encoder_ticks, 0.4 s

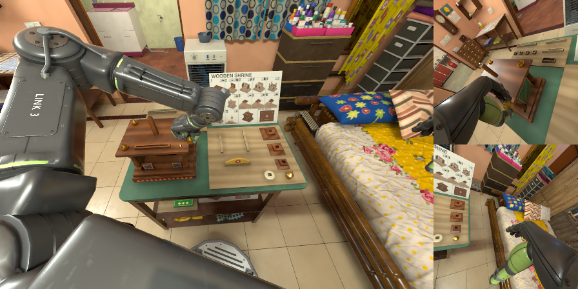R joints 104 73 -69 124 -101 101 -119, 409 -322 1182, 0 0 -100, 96 -26 0, 96, tips 15 -12 123, 21 106 124, 4 106 125, -13 107 122, -28 104 102. L joints 112 37 -117 119 82 -104 153, 417 229 1009, 0 1 -100, -26 -97 -1, 16, tips 15 -30 124, 24 -60 125, 6 -63 126, -10 -43 56, -22 -42 51. Torso joints 452. Base. Head 18 50. Camera 96 23 1417, 61 20 -77, 31 -95 0
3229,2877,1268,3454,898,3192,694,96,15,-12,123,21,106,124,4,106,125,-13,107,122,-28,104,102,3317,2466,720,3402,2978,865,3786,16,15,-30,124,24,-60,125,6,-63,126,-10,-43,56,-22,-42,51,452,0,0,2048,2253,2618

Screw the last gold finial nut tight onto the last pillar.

3229,2876,1268,3452,897,3192,694,96,15,-12,123,21,106,124,4,106,125,-13,107,122,-28,104,102,3381,2531,686,3391,3039,836,3810,1,16,-50,117,22,-51,122,5,-51,120,-10,-43,55,-21,-42,51,452,0,0,2048,2253,2617
